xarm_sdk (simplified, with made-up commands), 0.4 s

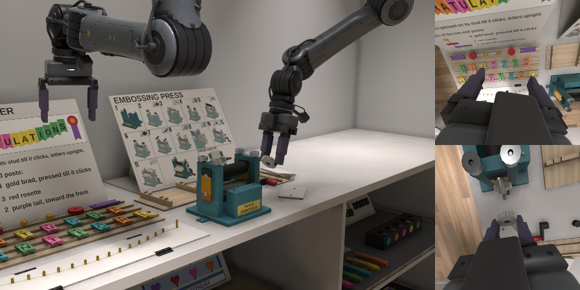R 194 -232 111, -3 28 -96, 100 1 -3, 39. L 400 245 253, 10 0 -99, -29 -96 -3, 94. Base. Camera -635 790 413, 70 -69 -20, -70 -71 1
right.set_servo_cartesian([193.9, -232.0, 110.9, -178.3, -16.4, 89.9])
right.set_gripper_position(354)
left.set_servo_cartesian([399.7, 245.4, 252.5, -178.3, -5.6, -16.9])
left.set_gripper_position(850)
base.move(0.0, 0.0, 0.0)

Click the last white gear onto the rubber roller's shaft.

right.set_servo_cartesian([192.8, -222.8, 105.6, -179.4, -46.8, 90.1])
right.set_gripper_position(264)
left.set_servo_cartesian([399.9, 245.9, 252.6, -178.2, -5.7, -16.9])
base.move(0.0, 0.2, 0.0)
